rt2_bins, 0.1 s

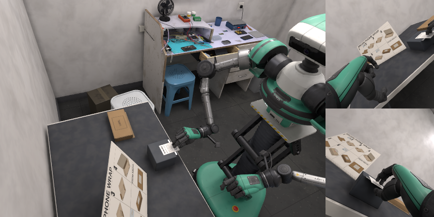R 520 -105 77, 82 0 -57, 57 1 82, 17, tips 15 32 124, 23 66 126, 6 62 125, -10 40 66, -22 39 60. L 446 212 146, 40 -14 -91, -88 22 -42, 39, tips 15 -10 115, 15 -84 116, 6 -43 74, -10 -40 66, -22 -39 59. Base. Camera 932 463 995, -34 -63 -69, -91 40 9

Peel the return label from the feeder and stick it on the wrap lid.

0 128 128 128 128 128 128 231 128 129 128 128 126 128 128 127 128 128 128 128 128 128 128 128 128 128 128 128 128 150 128 128 128 128 128 128 128 128 128 128 128 128 128 128 128 128 128 128
